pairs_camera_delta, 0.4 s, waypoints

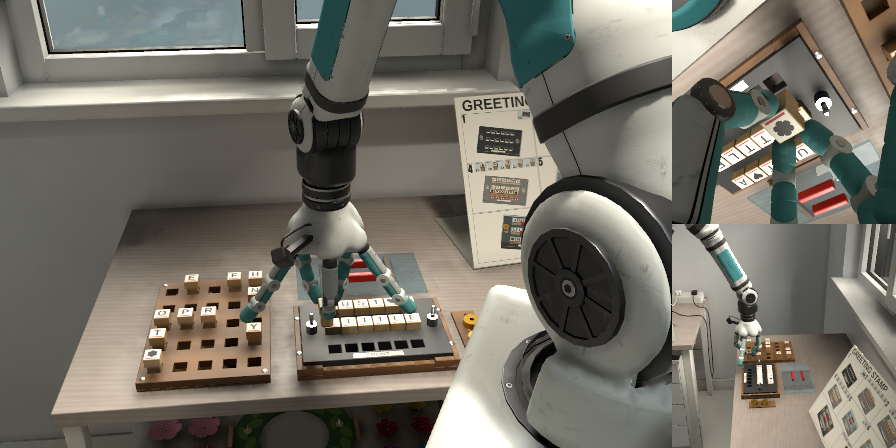R -12 103 867, 0 88 48, -9 -47 88, 23, tips 0 -20 146, 105 -34 136, 11 16 147, -12 16 147, -105 -34 136. Base. Camera 1350, -1 -88 -48

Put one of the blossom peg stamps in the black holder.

position x=+115 y=-1 z=+13 rotation rx=+0.0 ry=+0.2 rz=-0.3 grip=-3 thumb thumb_x=+0 thumb_y=+2 thumb_z=-1 index index_x=+4 index_y=-1 index_z=-4 middle middle_x=-1 middle_y=-1 middle_z=+0 ring ring_x=+0 ring_y=-1 ring_z=-1 little little_x=-4 little_y=-1 little_z=-4 | base forward=+0 left=+0 turn_left=+0.0
